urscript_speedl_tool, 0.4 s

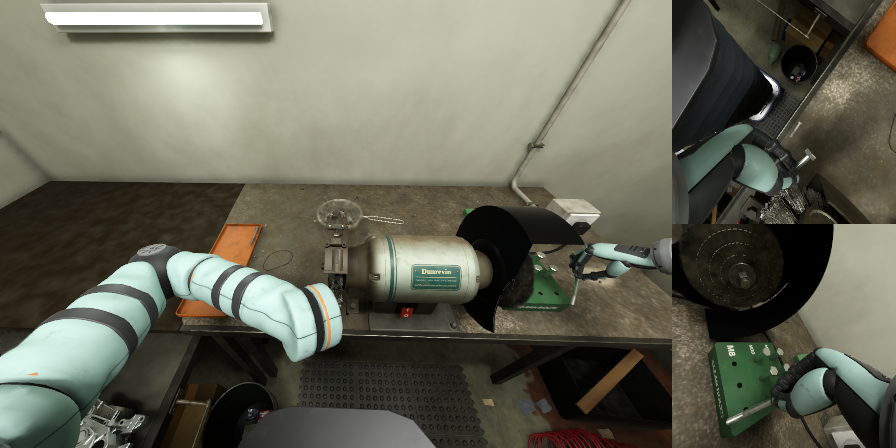R 548 424 288, 0 100 3, -49 -2 87, 0, tips 12 35 103, 17 41 104, 3 50 107. L -30 442 230, 14 48 87, 7 -88 47, 3, tips 13 -31 104, 19 -46 105, 3 -48 105. Base. Head 2 40. Camera 551, 0 68 73, 100 0 0

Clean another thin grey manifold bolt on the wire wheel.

speedl(in_tool([0.000, 0.000, 0.000, 0.00, 0.00, 0.00]), a=5) # right
rq_move(255) # right
set_thumb([0.000, 0.000, 0.000]) # right
set_index([0.000, 0.000, 0.000]) # right
set_middle([0.000, 0.000, 0.000]) # right
speedl(in_tool([0.029, -0.019, -0.013, 0.16, 0.00, -0.01]), a=5) # left
rq_move(255) # left
set_thumb([0.000, 0.000, 0.000]) # left
set_index([0.000, 0.000, 0.000]) # left
set_middle([0.000, 0.000, 0.000]) # left
set_base([0.000, 0.000, 0.000])
set_head([0.00, 0.00])
